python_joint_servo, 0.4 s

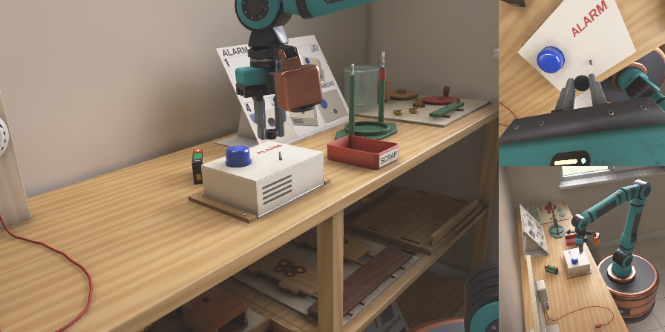R joints -7 -17 117 0 79 -135, 481 49 139, 0 0 -100, -62 -79 0, 26. Camera 84 771 358, 50 -80 -33, -86 -51 -6
arm.servo_j([-0.119, -0.288, 2.050, -0.005, 1.375, -2.358])
arm.gripper.move(0.026)

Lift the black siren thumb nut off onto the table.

arm.servo_j([-0.365, -0.208, 2.055, -0.001, 1.290, -1.404])
arm.gripper.move(0.000)
